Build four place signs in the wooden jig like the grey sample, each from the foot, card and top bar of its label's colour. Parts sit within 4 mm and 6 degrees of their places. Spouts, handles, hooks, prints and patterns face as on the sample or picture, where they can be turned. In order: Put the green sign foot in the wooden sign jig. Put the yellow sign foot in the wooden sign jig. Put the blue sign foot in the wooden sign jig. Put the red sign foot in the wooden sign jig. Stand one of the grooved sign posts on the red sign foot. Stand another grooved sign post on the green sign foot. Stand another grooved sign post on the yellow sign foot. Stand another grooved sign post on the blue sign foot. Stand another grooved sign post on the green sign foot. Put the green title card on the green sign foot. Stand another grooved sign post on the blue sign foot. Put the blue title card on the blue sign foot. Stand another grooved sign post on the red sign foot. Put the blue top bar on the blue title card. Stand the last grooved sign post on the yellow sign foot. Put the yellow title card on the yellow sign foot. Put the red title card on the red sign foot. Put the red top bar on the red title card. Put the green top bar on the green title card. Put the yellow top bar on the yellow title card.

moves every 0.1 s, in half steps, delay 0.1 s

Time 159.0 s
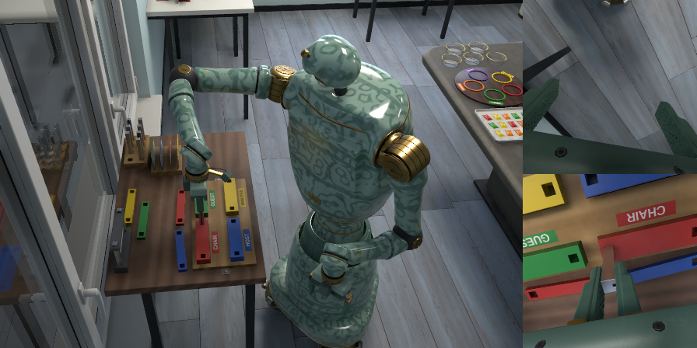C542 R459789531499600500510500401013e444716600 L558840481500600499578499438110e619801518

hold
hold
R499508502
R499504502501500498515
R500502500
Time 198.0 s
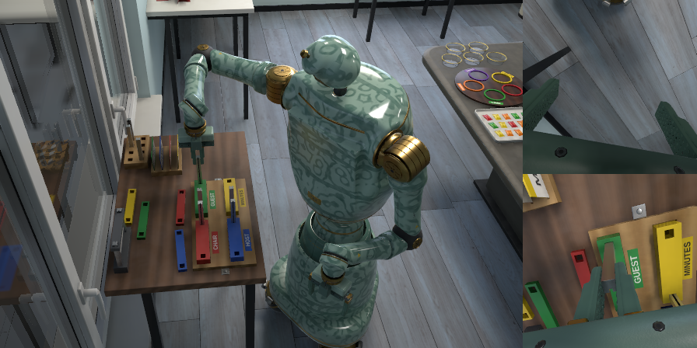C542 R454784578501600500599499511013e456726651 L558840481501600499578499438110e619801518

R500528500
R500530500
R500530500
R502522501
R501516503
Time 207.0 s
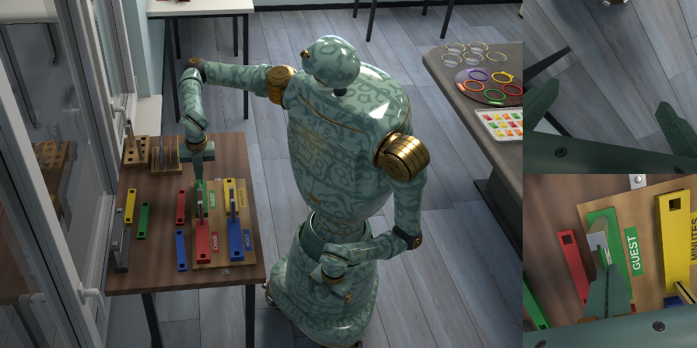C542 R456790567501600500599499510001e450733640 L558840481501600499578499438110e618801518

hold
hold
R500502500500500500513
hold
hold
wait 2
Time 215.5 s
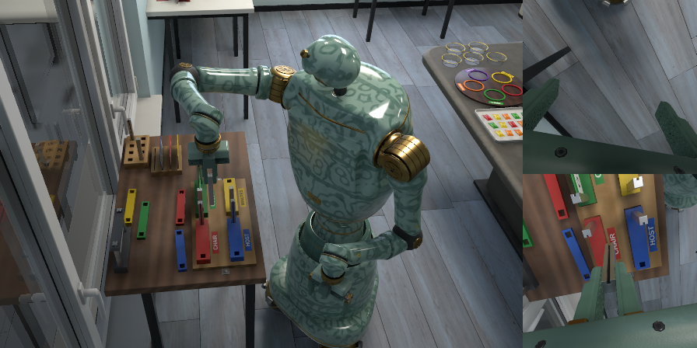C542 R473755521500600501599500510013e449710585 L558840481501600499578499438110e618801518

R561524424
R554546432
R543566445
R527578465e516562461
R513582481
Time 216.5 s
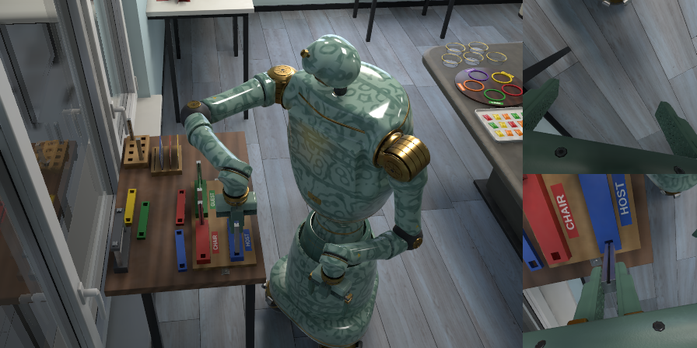C542 R488781501500600500599500510013e456727566 L558840481501600499578499438110e619801518

hold
R502506501
R501514503502498501500
R499518502
R500518500
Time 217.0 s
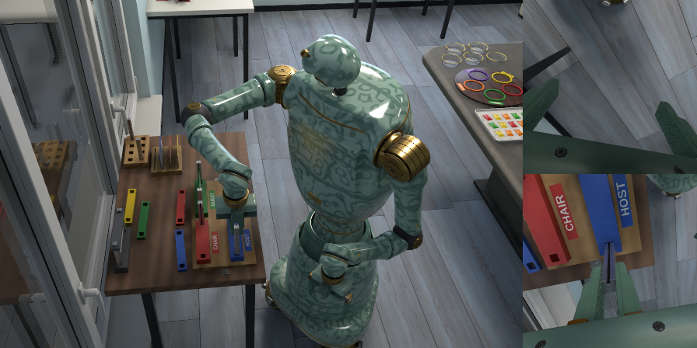C542 R488783501500600501599500511013e456728566 L558840481501600499578499438110e619801518

R500522500
R501528503
R499530502
R499530502
R499524502
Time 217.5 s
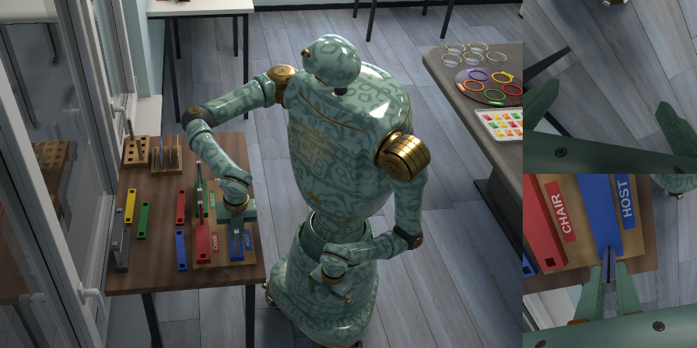C542 R488788501500600501599500511013e457732566 L558840481500600499578499438110e619801518

hold
hold
R500508500
R500504500503500499515
R500502500
hold
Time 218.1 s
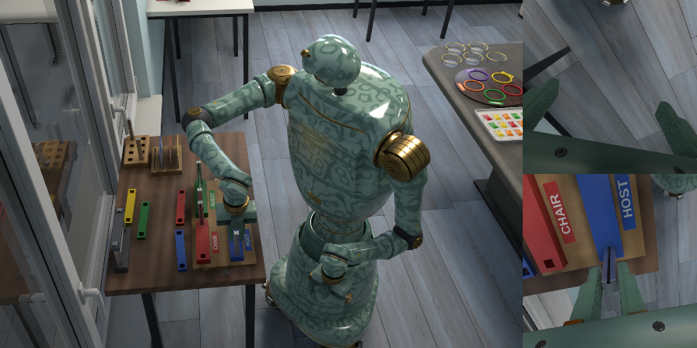C542 R488789501500600502599500511028e457732566 L558840481501600499578499438110e619801518

R501496503
hold
hold
R500484500
R499464502
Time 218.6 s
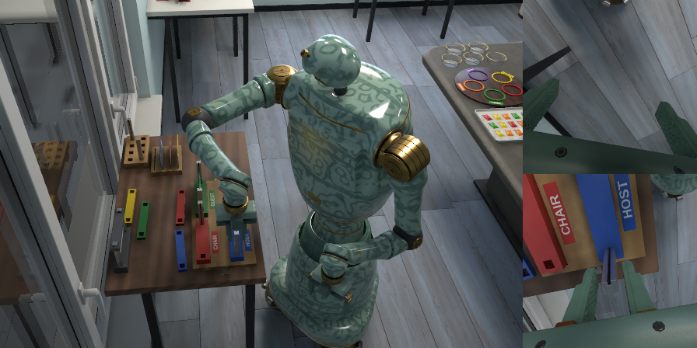C542 R488788501500600502599500511028e457731566 L558840481500600499578499438110e619801518

R493448512
R484440528498500499500
R468454552e468476554
R453474577e459490579
R445490587e461500592
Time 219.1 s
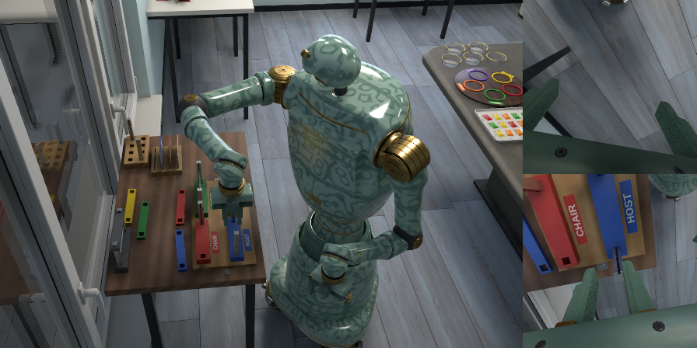C542 R483776510500600500599500511028e450724578 L558840481500600499578499438110e618801518

R442498590501500498485
R444502590
R444504590
R445506589503500499500
R445506589
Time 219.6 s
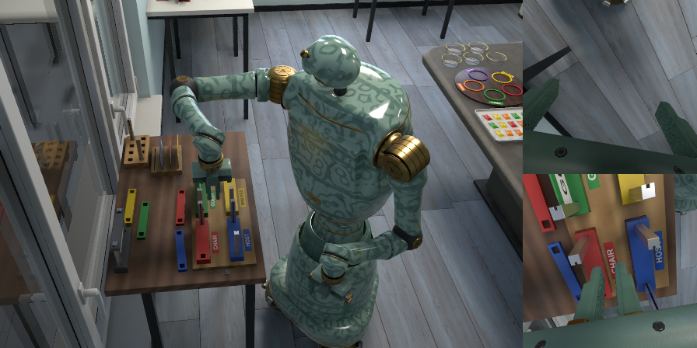C542 R467775534502600500599498511013e444725606 L558840481500600499578499438110e619801518

R444504590
R444504590
R445504589
R445504589501500498500
R445504589
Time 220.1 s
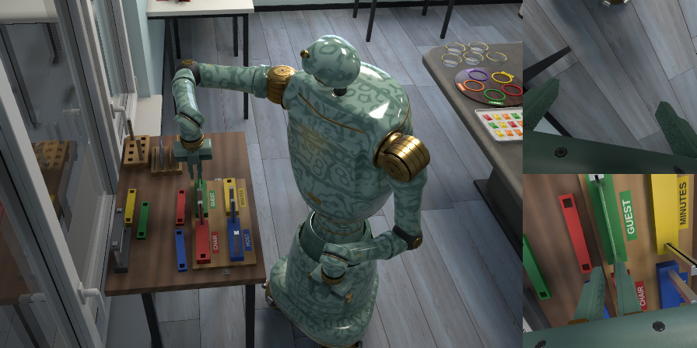C542 R452776558503600500599497511013e447726634 L558840481500600499578499438110e619801518

R445504589503500499500
R445504587
R445504589
R445502587500498500500
R445502589
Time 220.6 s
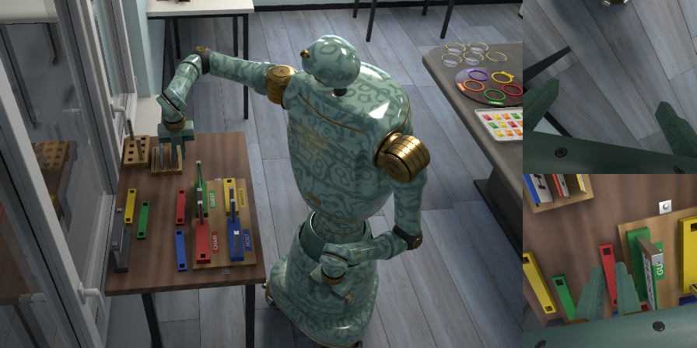C542 R436778583504600500599496512013e457726654 L558840481500600499578499438110e619801518

R445504587503500499500
R448504585
R447508587
R448514585500500500500
R457526574
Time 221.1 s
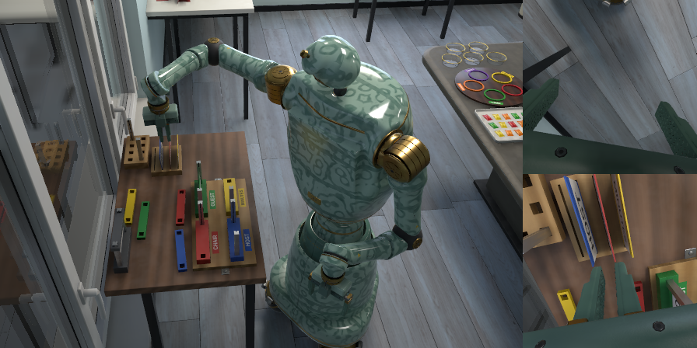C542 R421780607506600501599494512013e466724663 L558840481500600499578499438110e619801518

R464538559
R481540534
R493534512
R499518502
R503506499500500500500
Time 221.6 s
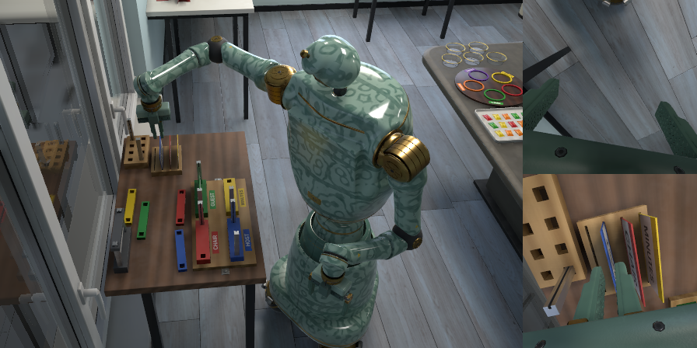C542 R415789618506600501599494512013e467725665 L558840481501600499578499438110e619801518

R503500499
hold
R500500500
R500510500
R500520500
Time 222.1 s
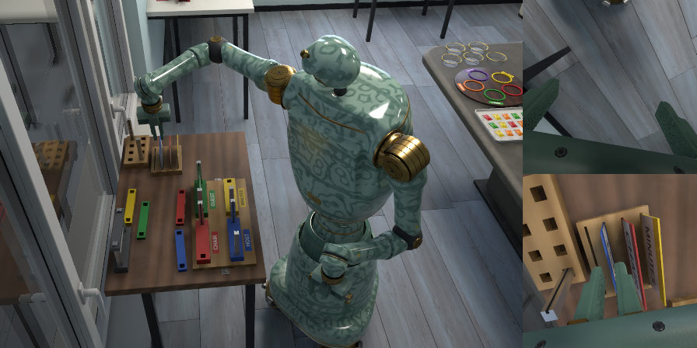C542 R415790618506600501599494512013e467725665 L558840481500600499578499438110e618801518

R500526500
R503530499
R503528499
R502520501
R502510501
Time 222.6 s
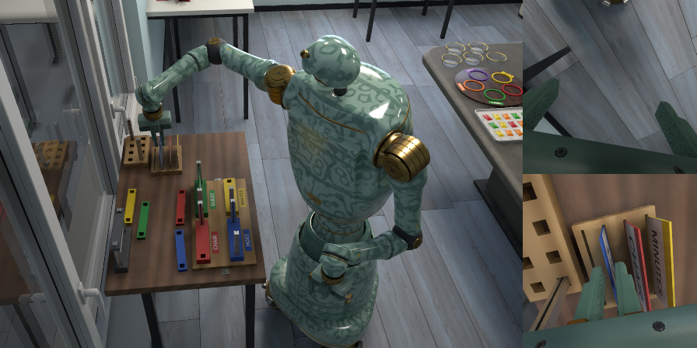C542 R415798618506600501599494512013e466726664 L558840481501600499578499438110e618801518

hold
hold
R500498500500500500487
hold
hold
hold
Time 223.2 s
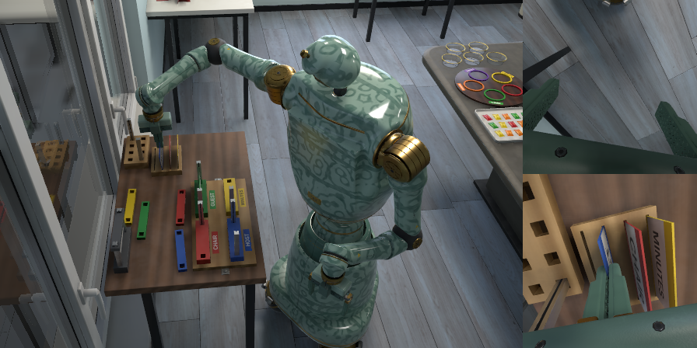C542 R415798618506600501599494512001e466726664 L558840481500600499578499438110e618801518

hold
hold
R499482502
R499462502
R501440498
R503422492
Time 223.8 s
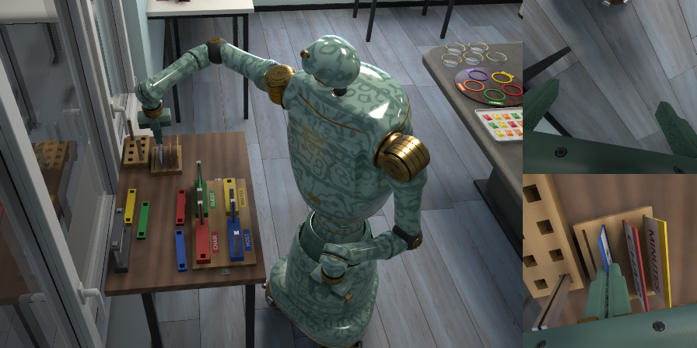C542 R415790618506600501599494512001e467725665 L558840481501600499578499438110e618801518

R512414479
R524414462
R539430444502500501500
R551446429501500503500
R558464421
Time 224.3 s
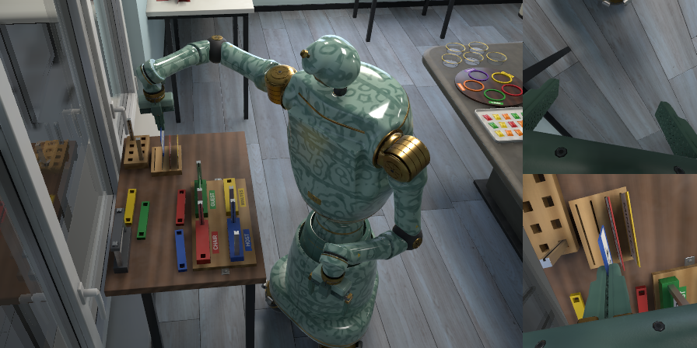C542 R423770606504600501599496512001e465724663 L558840481501600499578499438110e618801518

R561480418
R565486415
R565486415498500499500e466498458
R564486417
R564486417500500500500
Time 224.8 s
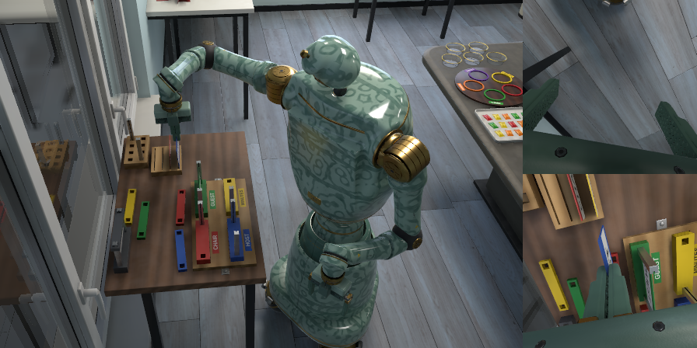C542 R440765583503600501599497512001e456724652 L558840481501600499578499438110e618801518

R564488417500500500500
R565486415
R564484417
R564484417497500501500
R564486417
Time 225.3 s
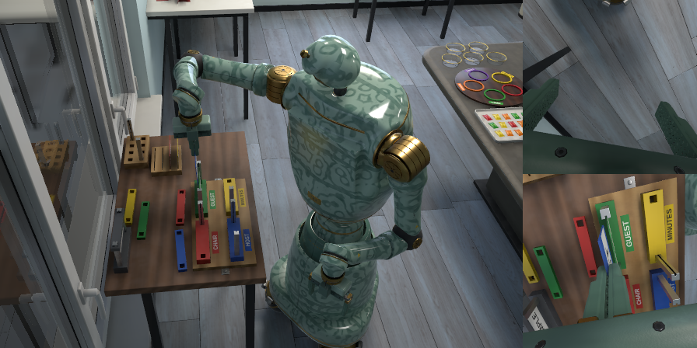C542 R458761560502600501599498512001e446721629 L558840481501600499578499438110e618801518

R564486417
R562486416500502500500
R562486416
R564488417
R563494419
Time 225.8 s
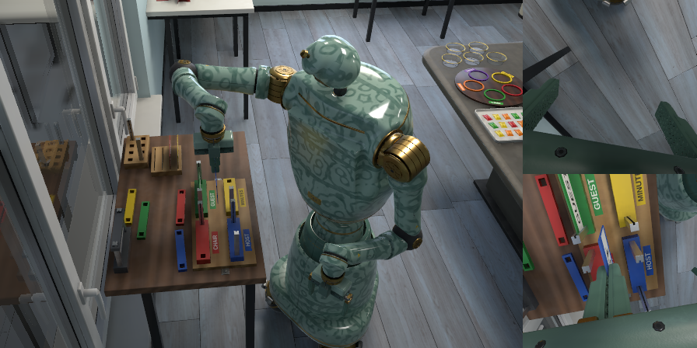C542 R475758537501600502599499511001e445714601 L558840481501600499578499438110e619801518

R557508423497500501500
R550522433e518516419
R529532460
R512534483
R501522496
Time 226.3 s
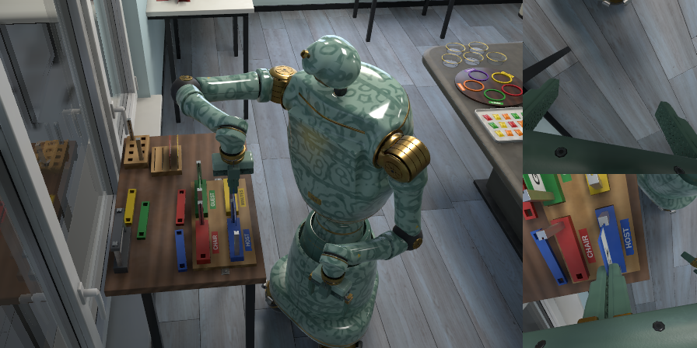C542 R486764522500600502599500511001e448717583 L558840481501600499578499438110e619801518

hold
hold
hold
R499506502
R499514502
R499518502
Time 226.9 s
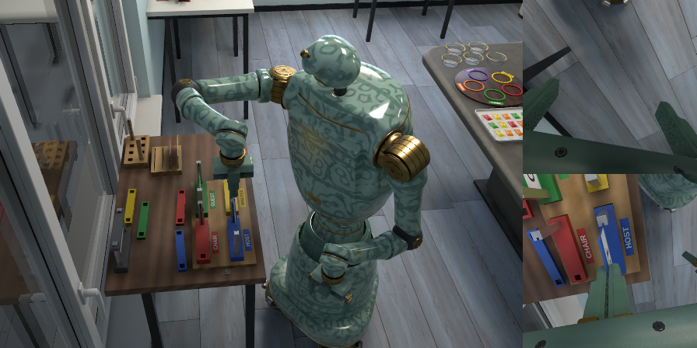C542 R486766522500600501599500511001e448719584 L558840481500600499578499438110e619801518

R501518503
R502524501
R500532500
R500540500
R502544501
